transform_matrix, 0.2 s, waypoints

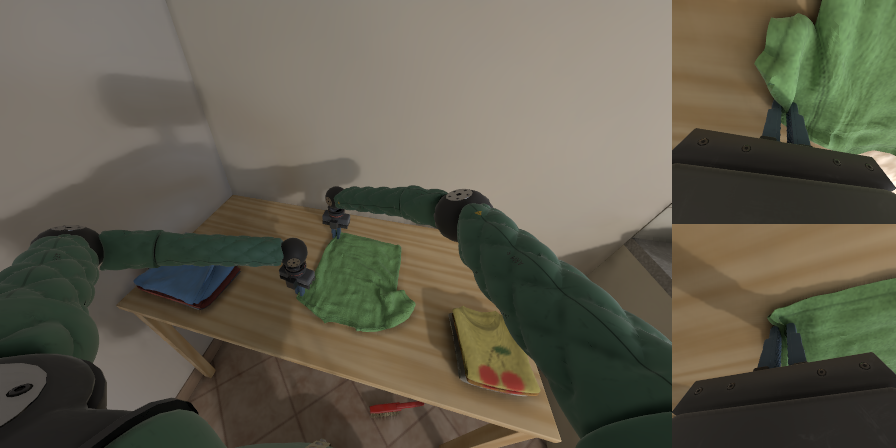R 886 216 814, 0 0 -100, -5 -100 0, 10. L 575 271 814, 0 0 -100, -15 -99 0, 9. Base. Camera 146 28 1555, 73 19 -66, 25 -97 0
right matrix: 0.999 -0.046 -0.003 0.886 -0.046 -0.999 0.000 0.216 -0.003 0.000 -1.000 0.814; gripper: 0.010
left matrix: 0.988 -0.154 0.000 0.575 -0.154 -0.988 -0.002 0.271 0.000 0.002 -1.000 0.814; gripper: 0.009
base: 0.000 0.000 0.000

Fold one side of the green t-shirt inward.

right matrix: 0.999 -0.047 -0.003 0.886 -0.047 -0.999 -0.004 0.212 -0.003 0.004 -1.000 0.811; gripper: 0.007
left matrix: 0.988 -0.154 -0.001 0.573 -0.154 -0.988 -0.005 0.266 0.000 0.005 -1.000 0.812; gripper: 0.006
